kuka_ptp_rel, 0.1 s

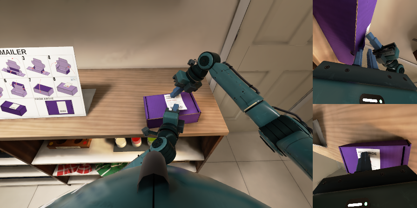R joints 51 22 -43 74 70 -83 22, 565 -84 85, 9 51 -85, 21 -85 -49, 0. L joints 11 2 -55 101 134 48 -29, 474 -85 92, 93 -30 -21, 23 2 97, 14. Torso joints 461. Base. Head -1 48. Camera 107 -1 527, 67 -1 -74, -1 -100 0

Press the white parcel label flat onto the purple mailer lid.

L: PTP_REL {A1 -0.79, A2 0.51, A3 -0.37, A4 1.69, A5 -0.11, A6 0.81, A7 -0.51}
